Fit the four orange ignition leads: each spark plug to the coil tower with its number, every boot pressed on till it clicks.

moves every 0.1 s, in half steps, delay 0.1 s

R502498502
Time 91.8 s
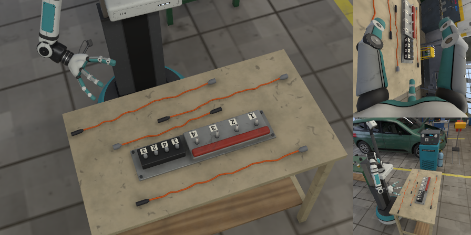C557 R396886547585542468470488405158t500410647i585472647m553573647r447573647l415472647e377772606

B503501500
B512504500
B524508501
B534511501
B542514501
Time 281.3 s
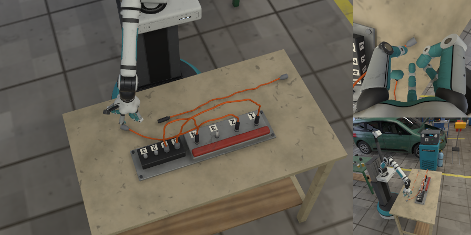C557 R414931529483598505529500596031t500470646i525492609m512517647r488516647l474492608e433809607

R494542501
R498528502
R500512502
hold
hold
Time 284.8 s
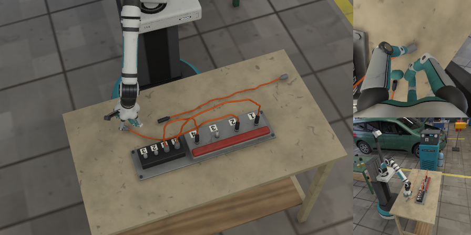C557 R413938529482598506528500596031t500470646i487504603m512517647r488516647l474492608e433812604

Ri495502493
Ri496502493
Ri497501495
hold
hold
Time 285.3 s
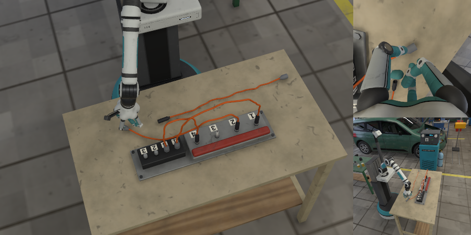C557 R413938529482598506528500596031t500470646i480506594m512517647r488516647l474492608e433812604

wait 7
R500506500500504502500
R498516498499508504500
R499528496501514504500
R496534497503518507500
R496532501501512504500
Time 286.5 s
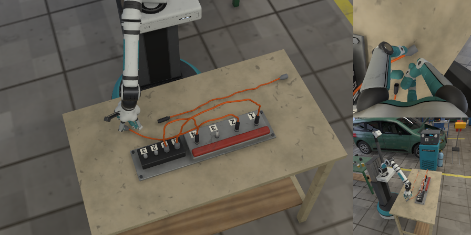C557 R413943528479598508536500593031t500470646i480506593m512517647r488516647l474492608e433816600

R495526503
R495520505
R495514503
hold
hold
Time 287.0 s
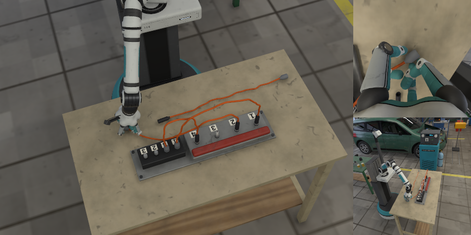C557 R412949528478597509539500592031t500470646i480506593m512517647r488516647l474492608e433819598

hold
Rt500509503m495493498r506492497
Rm491488492r509488492
Rt500510502m491488492r509488492
Rt500515497m492488491r508489491
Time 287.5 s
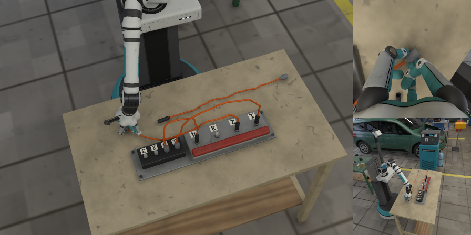C557 R412949528478597509539501592015t500475650i480506593m507509643r494508642l474492608e433819598

Rt500518495m492489491r509489491
Rt500522491m491489491r509490490
R500500502t500527487r509490490
Rt500529484r509490490
Rt500529483
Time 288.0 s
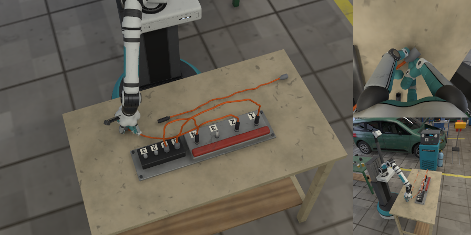C557 R412949528478597508539501592013t500478651i480506593m507509643r495508641l474492608e433819598

Rt500530483
hold
hold
R500488502496502501500
R500478502490504500500
